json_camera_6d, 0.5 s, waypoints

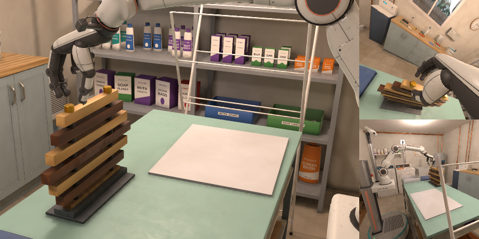R -269 -66 1103, -10 92 38, -83 -29 48, 46, tips 20 33 176, 34 100 178, 8 100 178, -14 59 86, -31 57 78. Base. Camera 664, 2 -94 -34
{"arm": {"position": [-0.269, -0.066, 1.103], "rotation": [-0.551, 0.268, -0.790, -0.828, -0.292, 0.478], "gripper": 0.046, "thumb": [0.020, 0.033, 0.176], "index": [0.034, 0.100, 0.178], "middle": [0.008, 0.100, 0.178], "ring": [-0.014, 0.059, 0.086], "little": [-0.031, 0.057, 0.078]}, "base": [0.000, 0.000, 0.000]}

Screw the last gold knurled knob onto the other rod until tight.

{"arm": {"position": [-0.178, -0.084, 1.058], "rotation": [-0.550, 0.269, -0.790, -0.829, -0.290, 0.479], "gripper": 0.070, "thumb": [0.021, 0.021, 0.177], "index": [0.034, 0.112, 0.178], "middle": [0.009, 0.111, 0.178], "ring": [-0.014, 0.057, 0.094], "little": [-0.030, 0.056, 0.083]}, "base": [0.000, 0.000, 0.000]}
